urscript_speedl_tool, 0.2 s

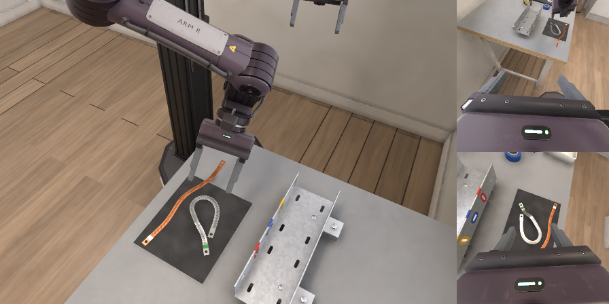R -38 586 430, -33 78 -54, -95 -26 20, 74. L 233 468 863, -22 62 -75, -97 -3 25, 110. Camera 698, 0 75 66, 100 0 0

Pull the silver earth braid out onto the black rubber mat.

speedl(in_tool([0.014, 0.009, -0.052, -0.02, -0.01, -0.01]), a=5) # right
rq_move(21) # right
speedl(in_tool([0.000, -0.002, 0.001, 0.00, 0.00, 0.00]), a=5) # left
rq_move(0) # left
